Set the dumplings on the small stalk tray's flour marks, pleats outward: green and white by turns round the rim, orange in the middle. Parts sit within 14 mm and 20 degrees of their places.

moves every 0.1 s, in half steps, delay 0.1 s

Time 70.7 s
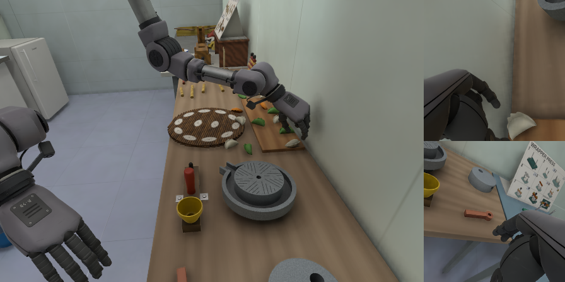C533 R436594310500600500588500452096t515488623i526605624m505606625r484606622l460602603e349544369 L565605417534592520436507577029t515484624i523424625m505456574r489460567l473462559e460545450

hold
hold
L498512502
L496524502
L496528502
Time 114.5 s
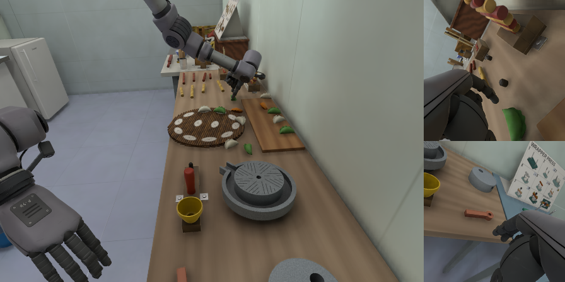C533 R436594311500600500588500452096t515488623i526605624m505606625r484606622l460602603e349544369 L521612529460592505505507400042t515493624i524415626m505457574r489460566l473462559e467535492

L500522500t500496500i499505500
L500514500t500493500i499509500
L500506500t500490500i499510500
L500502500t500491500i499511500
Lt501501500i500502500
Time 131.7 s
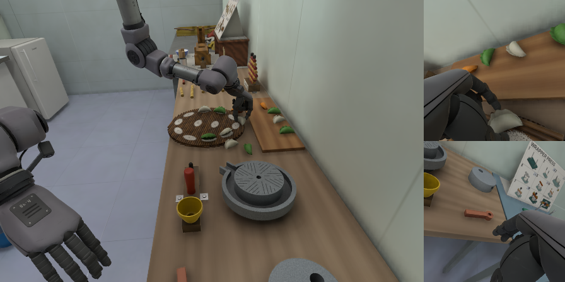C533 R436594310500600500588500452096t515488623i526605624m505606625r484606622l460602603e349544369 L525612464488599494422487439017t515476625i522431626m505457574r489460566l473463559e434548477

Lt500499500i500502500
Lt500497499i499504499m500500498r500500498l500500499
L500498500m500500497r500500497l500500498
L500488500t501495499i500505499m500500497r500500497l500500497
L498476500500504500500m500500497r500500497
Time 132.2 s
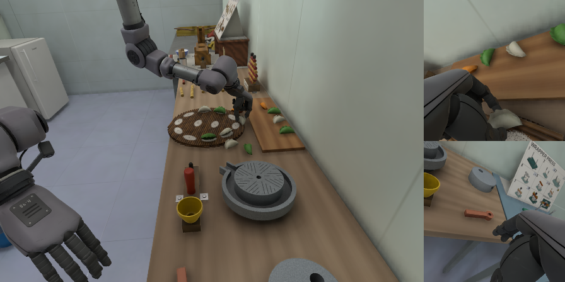C533 R436594310500600500588500452096t515488623i526605624m505606625r484606622l460602603e349544369 L525612464488599494422487439008t515470624i522437625m505456572r489460564l473463558e434548477

L492468496500512500500m500500497r500499498l500499498
L484466492500524502500
L472470484500540502500t500496499r500499499l500499499
L464478480500552500500
L458484476498558500500
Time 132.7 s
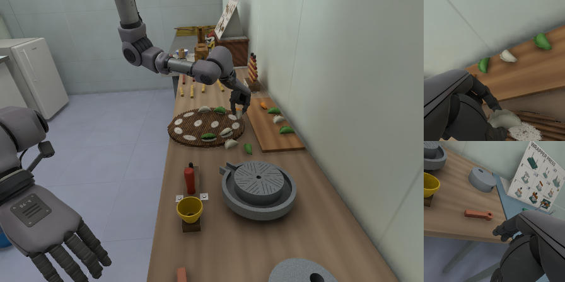C533 R436594310500600500588500452096t515488623i526605624m505606625r484606622l460602603e349544369 L521604461486599497410486458007t515470624i522438625m505456568r488459561l473462555e429547481

L460490476498560500500
L460492476500560500500
L458494478500560500500
L458496478498558500500
L460496478498560500500
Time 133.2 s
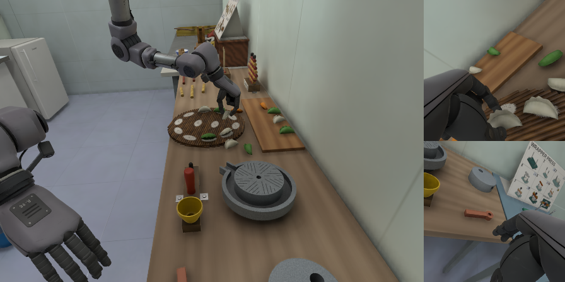C533 R436594310500600500588500452096t515488623i526605624m505606625r484606622l460602603e349544369 L510601456487599505401487510007t514469624i522438625m505456568r488459561l473461555e418544488

L460498478500560502500
L458498476500560502500
L458500476498560502500
L460500478498558500500
L460502478498558500500
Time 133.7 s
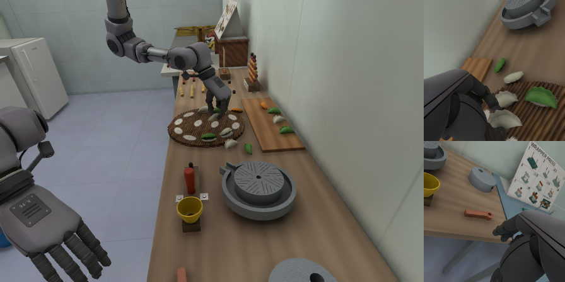C533 R436594310500600500588500452096t515488623i526605624m505606625r484606622l460602603e349544369 L499601450491599511421486560007t514469624i522438625m505456568r488459561l473461555e412541493

L458502478500558502500
L458502478500560502500
L458504478500560500500
L458506478500560500500
L458506478500560502500
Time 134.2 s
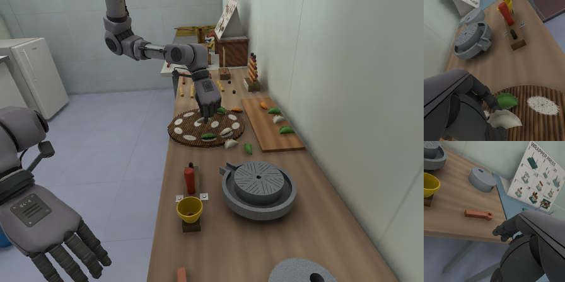C533 R436594311500600500588500452096t515488623i526605624m505606625r484606622l460602603e349544369 L488602444498599514462486592007t514469624i522438625m505456568r488459561l473461555e411539495

L460508478500558502500
L460510478500558502500
L460512480500556502500
L466512482498548502500
L476514488500536502500
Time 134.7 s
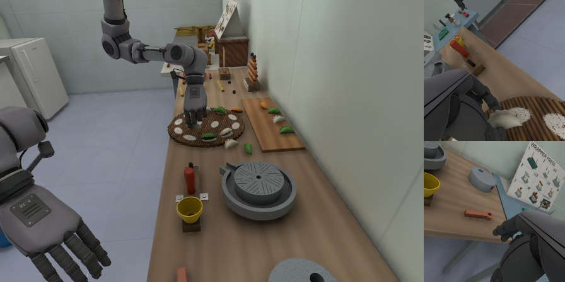C533 R436594310500600500588500452096t515488623i526605624m505606625r484606622l460602603e349544369 L478604438505599513513486598007t514469624i522438625m505456568r488459561l473461555e410542488

L484516492500524500500
L492510496500512500500
L496504498
hold
hold
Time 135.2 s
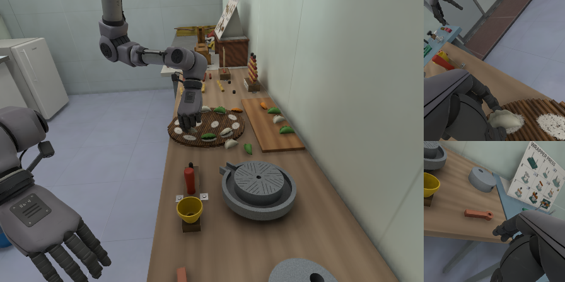C533 R436594311500600500588500452096t515488623i526605624m505606625r484606622l460602603e349544369 L475606437507599512528487595007t514469624i522438625m505456568r488459561l473461555e409543484

L500512502500498500500
L500522502
L500524502500498500500
L502520500500498500500
L502514500t500499500i500501500
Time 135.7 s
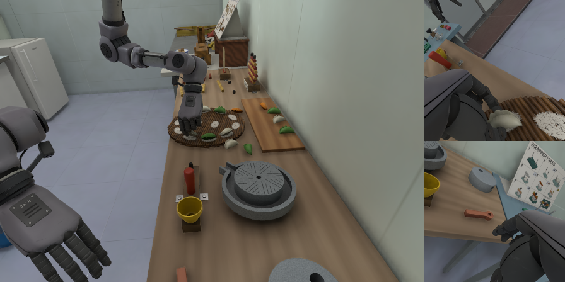C533 R436594310500600500588500452096t515488623i526605624m505606625r484606622l460602603e349544369 L475611437506599512526487596007t514469624i522438625m505456568r488459561l473461555e409543483

L500508500t500501500i500499500
hold
L500502500t500501500i500499500
Lt500501500i500499500
L498500498t500503500i500497500
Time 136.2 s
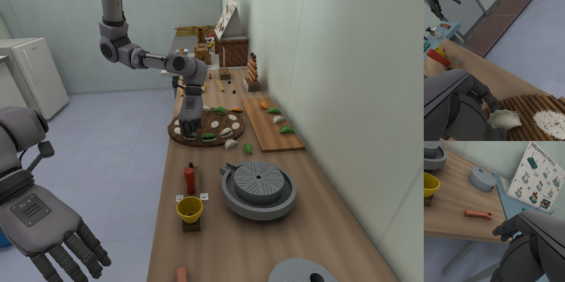C533 R436594310500600500588500452096t515488623i526605624m505606625r484606622l460602603e349544369 L475612437506599512526487596009t514471624i522437625m505456568r488459561l473461555e409544483

L498500498t500507500i500493500m500500502r500500502l500500501
Lt501510500i501490500m500500504r500501503l500501503
Lm500500504r500501504l500501503
Lm500500503r500501503l500501503
L500498500m500500502
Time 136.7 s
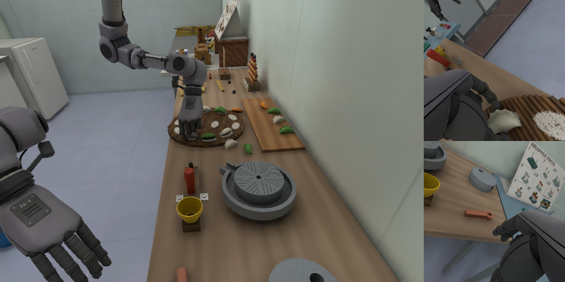C533 R436594310500600500588500452096t515488623i526605624m505606625r484606622l460602603e349544369 L475612437506599512526487596024t515480624i523426625m505457572r489460564l473462558e409544482

L500490500r500500501
L500480500r500500501
L508464498500502500500
L518454494498508502500t500502500i500498500
L544460486496518504500t500505500i501495500
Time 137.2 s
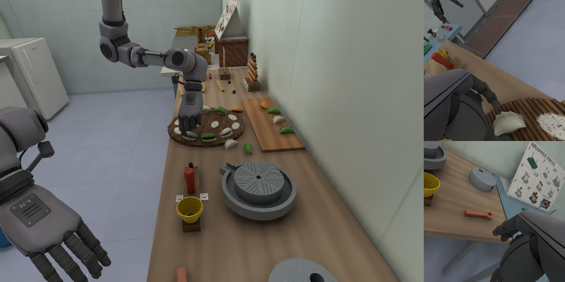C533 R436594310500600500588500452096t515488623i526605624m505606625r484606622l460602603e349544369 L476607436506599512527487595025t515481624i523426625m505457574r489460566l473463559e409543483

L570474479492530504500t500508500i501492500
L588486473490536506500t500510500i501490500
L592498473490538508500t500510500i501491500
L590508473492536508500
L588514473492536508500t500503500
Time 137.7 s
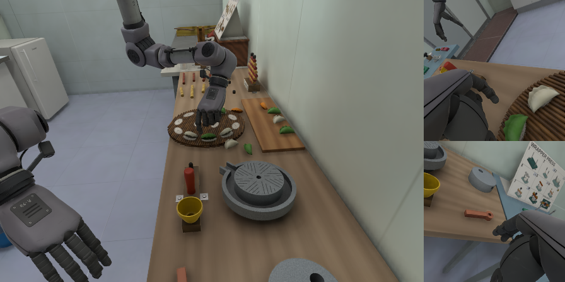C533 R436594311500600500588500452096t515488623i526605624m505606625r484606622l460602603e349544369 L495602430503600503553495584044t515494624i524413625m505457574r489460566l473463559e433547480

L580520475494532508500
L566524479496528506500
L544526484498520504500
L524524490498510502500
L508516498
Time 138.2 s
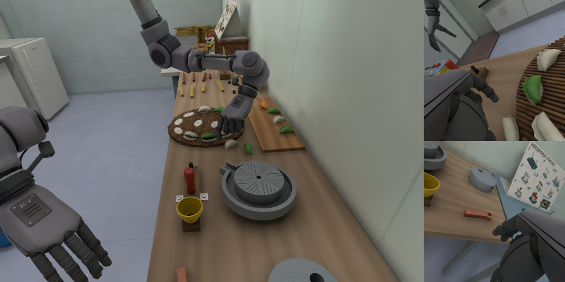C533 R436594310500600500588500452096t515488623i526605624m505606625r484606622l460602603e349544369 L512608424498600499572503569046t515495624i524412625m505457574r489460566l473463559e458546464

L502508500
hold
hold
L500512500
L500524500
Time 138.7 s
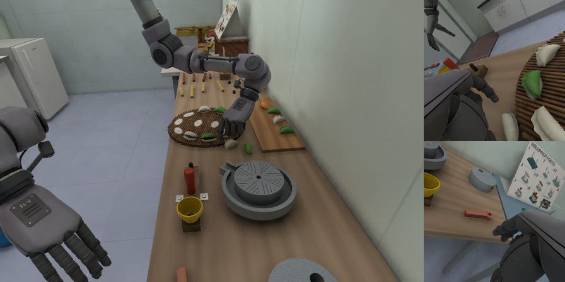C533 R436594310500600500588500452096t515488623i526605624m505606625r484606622l460602603e349544369 L513610424498600498573503569046t515495624i524412625m505457574r489460566l473463559e460545463

L500530500
L500528500t500499500i500503500
L500522502t500495500i499506500
L500514500t500492500i499509500
L500506500t500489500i499510500
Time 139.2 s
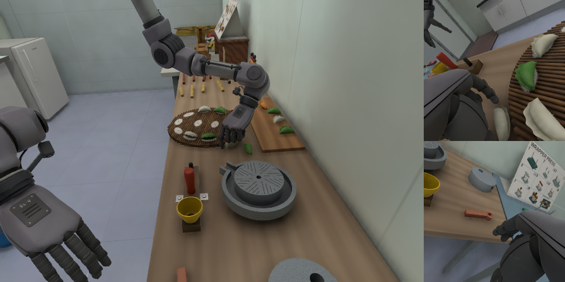C533 R436594310500600500588500452096t515488623i526605624m505606625r484606622l460602603e349544369 L512617424498600498573503569041t515493624i524417625m505457574r489460566l473463559e461545460

L500502500t500490500i499511500
Lt500491500i499511500
Lt501500500i500503500r500500499
Lt501499500m500500497r500500497l500500498
hold
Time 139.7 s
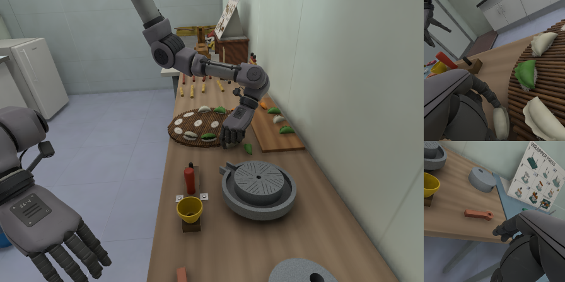C533 R436594310500600500588500452096t515488623i526605624m505606625r484606622l460602603e349544369 L513617424498600498573503569032t515487625i523424626m505457574r489460565l473463559e461545460

Lt501494499i500505499m500500497r500500497l500500497
Lm500500497r500499498
Lr500499498l500499498
L500488500t500496500
L498474502t500496500
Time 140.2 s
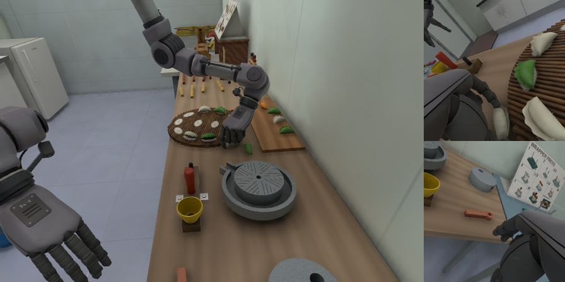C533 R436594310500600500588500452096t515488623i526605624m505606625r484606622l460602603e349544369 L512617424498600498573503569030t515486624i523425626m505456569r489459561l473462556e461545460

L490460510500496500500
L476452522502490500500
L450456545502480502500
L425464565502470502500
L411476577502464504500
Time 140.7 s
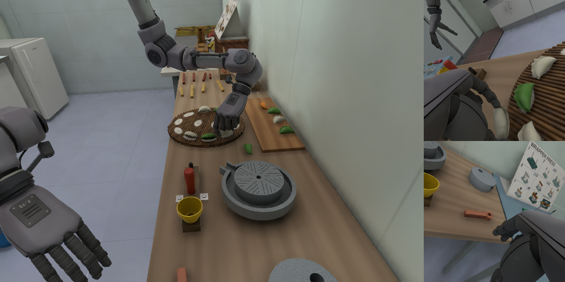C533 R436594310500600500588500452096t515488623i526605624m505606625r484606622l460602603e349544368 L506606431498600500565502576030t515486624i523425625m505457569r489459561l473462555e453546471

L407484581500462504500
L405490581500462504500
L407496581500462504500
L407502581500462504500
L411506579500464504500
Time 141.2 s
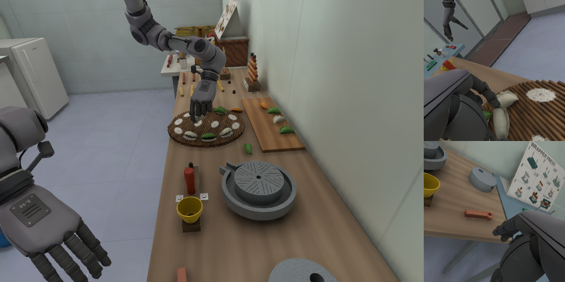C533 R436594310500600500588500452096t515488623i526605624m505606625r484606622l460602603e349544368 L482603452495600500536502593030t515486624i523425625m505457569r489459561l473462555e432534510

L417512573500466504500
L429516563500470504500
L450520545500478502500
L468522530500486500500
L484516514
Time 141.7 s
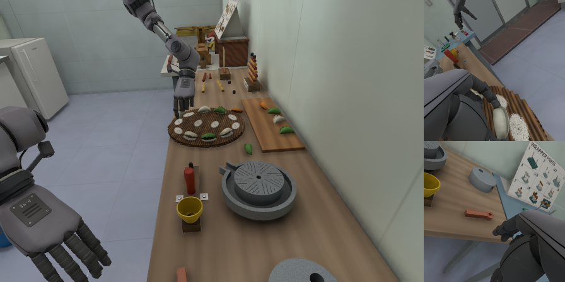C533 R436594311500600500588500452096t515488623i526605624m505606625r484606622l460602603e349544368 L464607468493600499511502599029t515486624i523425625m505457569r489459561l473462555e423510532

hold
hold
hold
L500510500
L498520500
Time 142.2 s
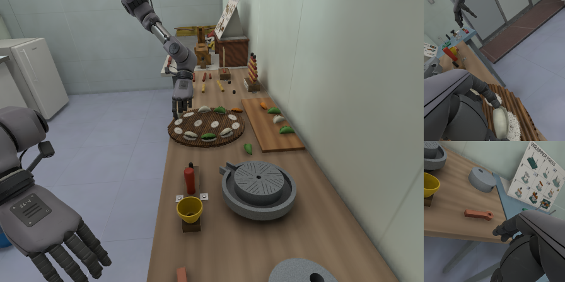C533 R436594311500600500588500452096t515488623i526605624m505606625r484606622l460602603e349544369 L462608469493600499509502600029t515486624i523425625m505457569r489459561l473462555e421509532

L498524498
L498520498
L500514500t500499500i500501500
L500508502t500501500i500499500
hold
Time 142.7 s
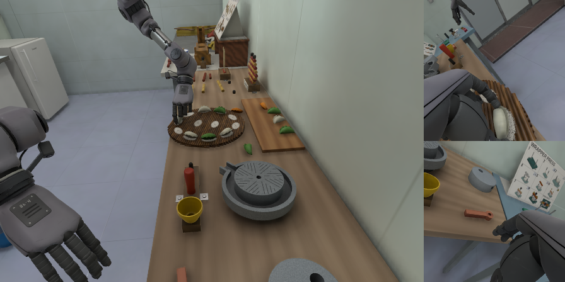C533 R436594310500600500588500452096t515488623i526605624m505606625r484606622l460602603e349544369 L462613469493600499509502600030t515486624i523425626m505457569r489459561l473462555e418514528

Lt500501500i500499500
Lt500502500i500499500
Lt500503500i500497500
Lt500506500i501492500m500500502r500500502l500500501
Lm500500504r500501503l500501503
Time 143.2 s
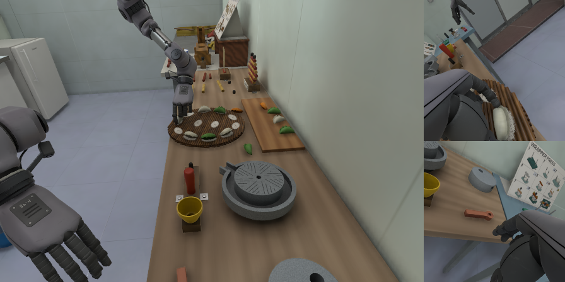C533 R436594310500600500588500452096t515488623i526605624m505606625r484606622l460602603e349544369 L462613469493600499509502600034t515489624i523422626m505457569r489459561l473462555e418515528

Lt500502500m500500504r500501504
Lm500500503l500500503
L500498500m500500502r500500502
L500488500l500500501
L504476502500498500500
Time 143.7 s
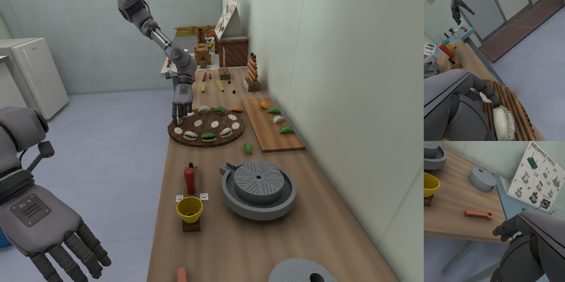C533 R436594310500600500588500452096t515488623i526605624m505606625r484606622l460602603e349544369 L462613469493600499509502600041t515492624i524416626m505457574r489460566l473462559e418515528

L514462506
L532456512500498500500i500502500
L564462523500496498500t500496500i499505500
L594474533500492498500t500492500
L614484539502492496500t500490500i499505500
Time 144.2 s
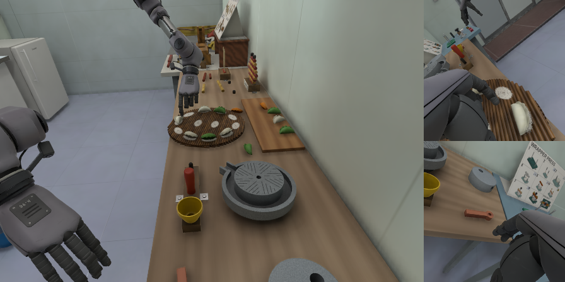C533 R436594311500600500588500452096t515488623i526605624m505606625r484606622l460602603e349544369 L471604472494600499507502600037t515490624i524419626m505457574r489460566l473462559e430504536

L618492541502492496500t500497500i499505500
L614500541500490496500t500499500i499505500
L616502543500490496500t501498500
L618506543502492496500t501500500i500501500
L614510539502492496500t501496500i500505500m500500498r500500498l500500499
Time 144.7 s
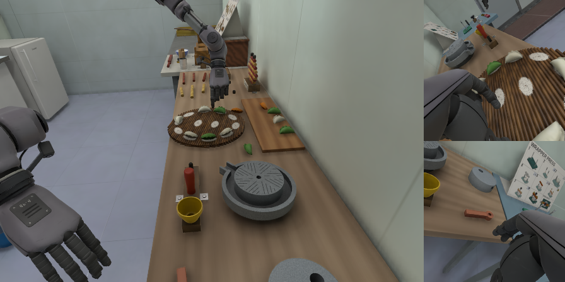C533 R436594311500600500588500452096t515488623i526605624m505606625r484606622l460602603e349544369 L502603483497600499499501600027t515483624i523426626m505457574r489460566l473462559e450501535

L602516535502492496500t500499500i500501500m500500501r500500501l500500501
L588518533502494496500t500497500i500502500m500500501r500500501l500500501
L564522525502496496500t499500500i500498500r500500501
L540522514i500498500
L518516506502498498500
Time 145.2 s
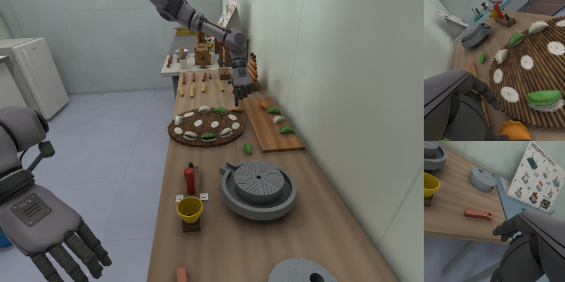C533 R436594310500600500588500452096t515488623i526605624m505606625r484606622l460602603e349544369 L525607491499600500493500600024t515481624i523427626m505457574r489460566l473462560e458515524

hold
hold
hold
L498512500
L500524500500502500500
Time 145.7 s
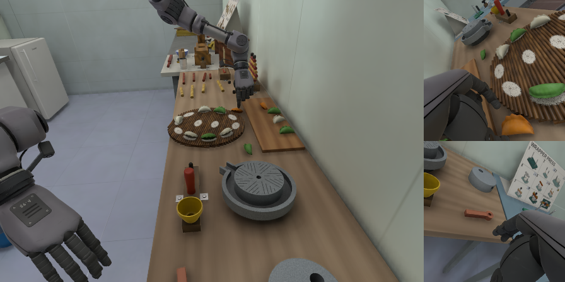C533 R436594311500600500588500452096t515488623i526605624m505606625r484606622l460602603e349544369 L526608491500600500493500600025t515481624i523426626m505457574r489460566l473462560e459518521

L500530498
L500528498t500498500i500502500
L500522500t500495500i499505500
L500516500t500491500i499508500
Lt500489500i499510500
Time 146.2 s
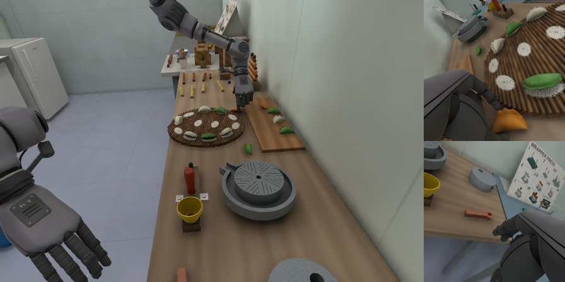C533 R436594310500600500588500452096t515488623i526605624m505606625r484606622l460602603e349544369 L526615491500600500493500600020t515478624i523429626m505457574r489460566l473462560e460523516

Lt500489500i499511500
Lt501497499i500505499m500500499r500500499l500500499
Lt501498499i500504498m500500497r500500497l500500497
L500498502t501494498i500506498
L500488502m500500497r500500497l500500497
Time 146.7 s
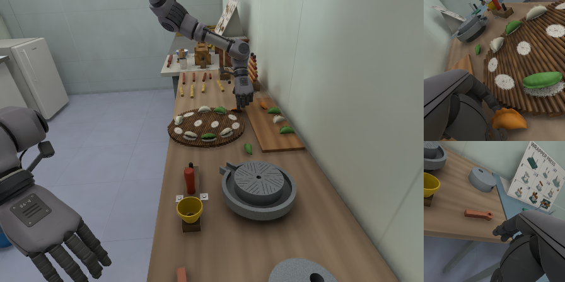C533 R436594310500600500588500452096t515488623i526605624m505606625r484606622l460602603e349544369 L526616491500600500493500600008t515471624i522438625m505457572r489460564l473462558e460524515

L500476500500498500500m500500497r500499498
L496464496500492500500r500499498l500499498
L490456492500484500500m500500498
L482458484500470500500r500500499
L474468476500458500500
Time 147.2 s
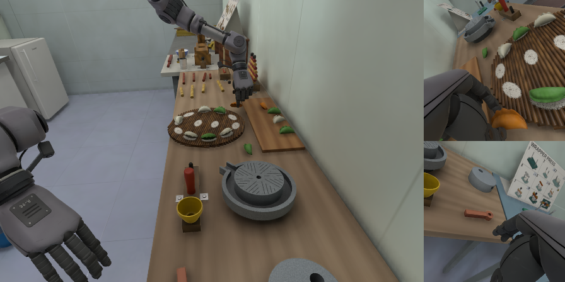C533 R436594310500600500588500452096t515488623i526605624m505606625r484606622l460602603e349544368 L525608490500600501485499599007t515470624i522439625m505457569r489459561l473462555e458517522

L470478472498454500500
L472484474498454500500
L478490476498458500500
L478492476498462500500
L478494476500462500500
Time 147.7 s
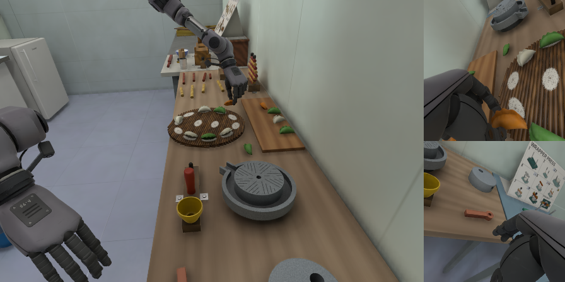C533 R436594311500600500588500452096t515488623i526605624m505606625r484606622l460602603e349544368 L518603484500600500449499586007t515470624i522439625m505457568r489459561l473462555e448507532

L478496478500460500500
L478498478500460498500
L476498476500458498500
L472498472500452500500
L472500472500450500500
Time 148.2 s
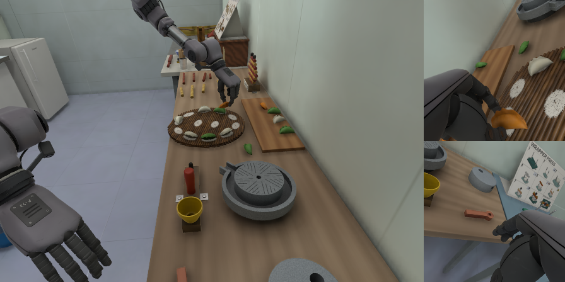C533 R436594311500600500588500452096t515488623i526605624m505606625r484606622l460602603e349544369 L512602478500600500421500562006t515469624i522439625m505457568r489459561l473462555e433514529

L470502470500446498500
L470502468500444498500
L468504468500442500500
L468508468500442500500
L470512470502446500500
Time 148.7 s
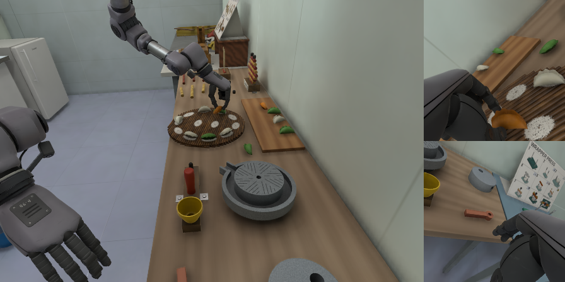C533 R436594310500600500588500452096t515488623i526605624m505606625r484606622l460602603e349544369 L504602470500600499401500516006t515469624i522439625m505457568r489459561l473462555e412529512

L474514472502454500500
L482518480500466500500
L488520488500476500500
L492514496
hold
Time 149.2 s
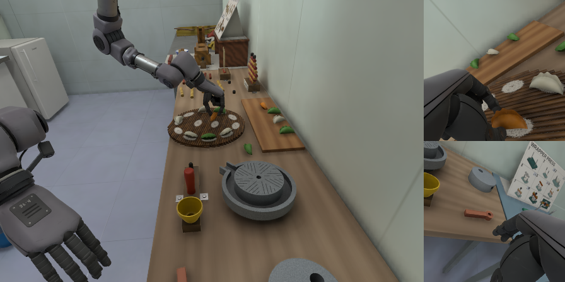C533 R436594311500600500588500452096t515488623i526605624m505606625r484606622l460602603e349544369 L498606464500600500402500482006t515469624i522439625m505457568r489459561l473462555e401538491

hold
hold
L500510500504494508500
L500522500506490518500
L502524498504492516500
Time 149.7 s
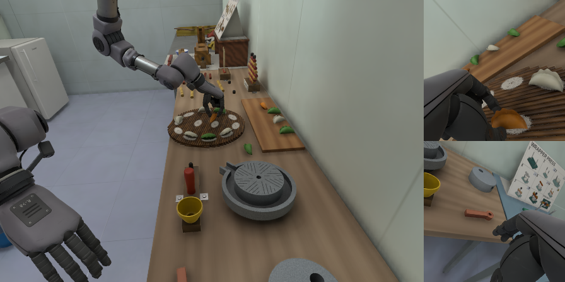C533 R436594311500600500588500452096t515488623i526605624m505606625r484606622l460602603e349544369 L498608464496600502402496480006t515469624i522439625m505457568r489459561l473462555e402539489

L502520500502494510500t500496499i500503499
L498514502t500499500i500501500
L498510500t500501500i500499500
hold
Lt500501500i500499500
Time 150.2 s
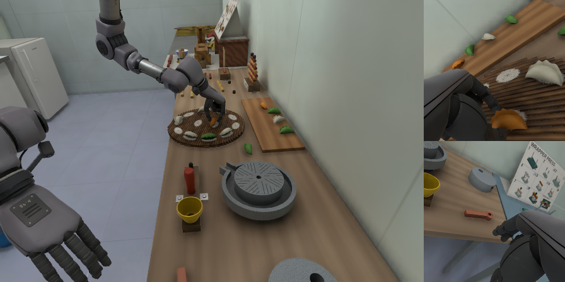C533 R436594310500600500588500452096t515488623i526605624m505606625r484606622l460602603e349544369 L498612464489599503403490476008t514470624i522438625m505457568r489459561l473462555e405541486

L502500500t500501500i500499500
L504500500t500503500i500497500
Lt501507500i501493500m500500502r500500502l500500501
Lt501510500i501490500m500500504r500501503l500501503
Li501491500m500500504r500501504l500501503
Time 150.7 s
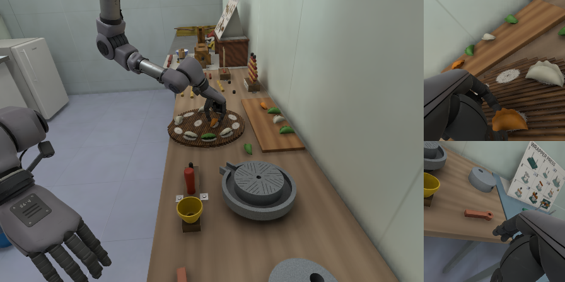C533 R436594310500600500588500452096t515488623i526605624m505606625r484606622l460602603e349544369 L498612464489599503403490476016t515476624i522433625m505457570r489459562l473462556e406541486

Lt500504500m500500503l500501503
Lm500500502r500500502
L500498500l500500501
L500488500
L500476500
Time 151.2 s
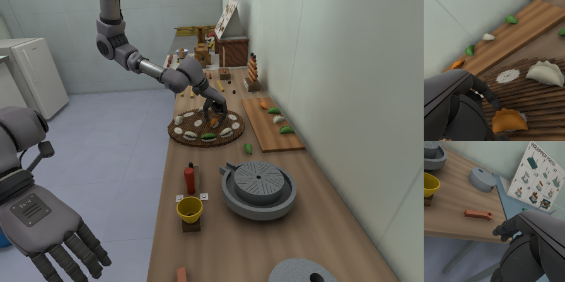C533 R436594310500600500588500452096t515488623i526605624m505606625r484606622l460602603e349544369 L498612464489599503403490476025t515482624i523426625m505457574r489460566l473463559e406541486

L508464504498494500500
L520454506496486500500t500501500i500499500
L546458514492472500500
L566470521488458500500
L578480525484450496500
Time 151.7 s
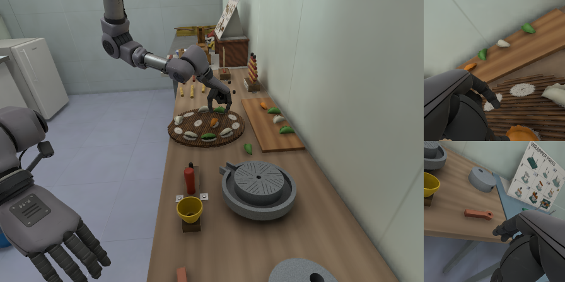C533 R436594310500600500588500452096t515488623i526605624m505606625r484606622l460602603e349544369 L504603466489599497408489463026t515482624i523425625m505457574r489460566l473463559e410541489

L580486527484446494500
L580492527484446494500
L580494525486448494500
L580496525486446490500
L578500523488446488500
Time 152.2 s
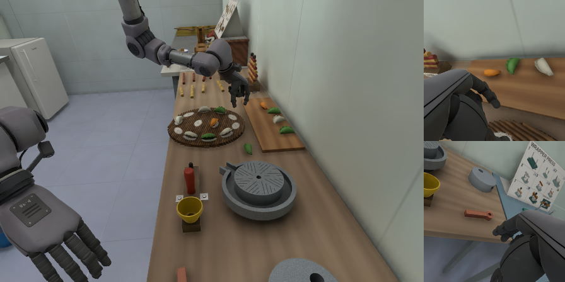C533 R436594311500600500588500452096t515488623i526605624m505606625r484606622l460602603e349544369 L526600472500598479434485426027t515482624i523425625m505457574r489460566l473463559e430543494

L578502523488446488500
L580504523490446488500
L580506525492446486500
L576510521494448484500
L572512519494450484500
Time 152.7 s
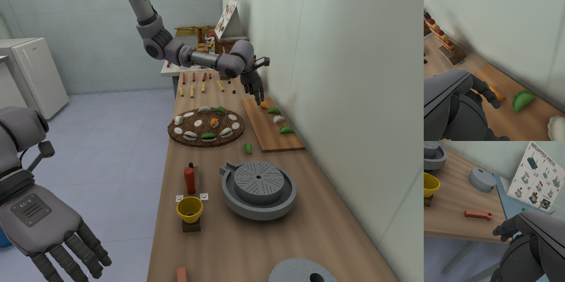C533 R436594310500600500588500452096t515488623i526605624m505606625r484606622l460602603e349544369 L547601478523594475475481405027t515482624i523425625m505457574r489460566l473463559e448543488

L564514517496456486500
L546518512498468490500
L528520506500480492500
L512514504500490496500
L504506502
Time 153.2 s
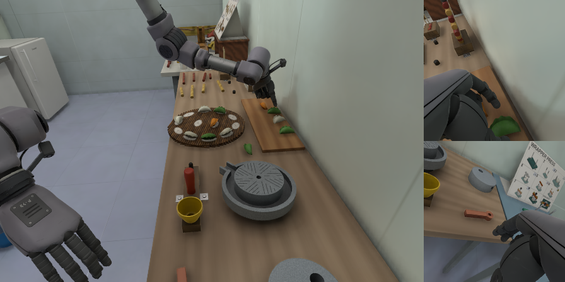C533 R436594310500600500588500452096t515488623i526605624m505606625r484606622l460602603e349544369 L561605481539590482502480402027t515482624i523425625m505457574r489460566l473463559e462542477

hold
hold
L500512498
L500524500
L500530498
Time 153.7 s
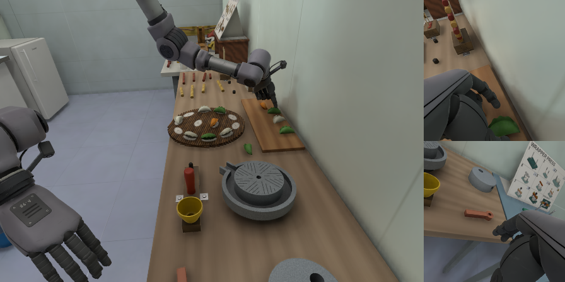C533 R436594311500600500588500452096t515488623i526605624m505606625r484606622l460602603e349544369 L561607481539590482503480402027t515482624i523425625m505457574r489460566l473463559e463542476

L500528498t500498500i500501500
L500522500t500495500i499505500
L500514502t500492500i499508500
L500506502t500490500i499510500
L500502500t500490500i499511500
